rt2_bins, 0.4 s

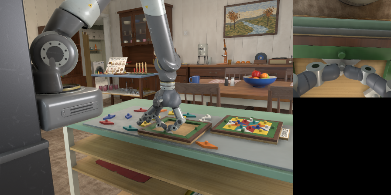R 471 -97 39, 2 4 -100, -8 100 4, 4, tips 0 -15 158, 30 126 156, 0 12 160, -30 120 161. Base. Camera -268 -619 357, 75 64 -19, 64 -77 -4

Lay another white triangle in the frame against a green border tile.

0 128 128 128 128 128 128 237 128 121 130 128 128 128 128 137 131 128 127 129 128 128 128
